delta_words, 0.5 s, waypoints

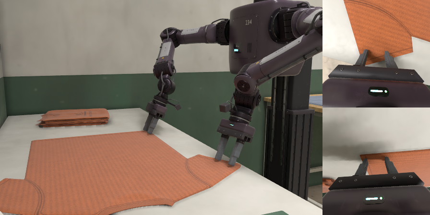R -59 322 1332, -40 91 -14, 34 0 -94, 50. L 200 321 935, -36 91 -23, -53 0 85, 50. Base. Camera 341, 0 16 99, 100 0 0

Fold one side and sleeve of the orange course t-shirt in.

R down 6 L down 6 tipaway 0 B500500500
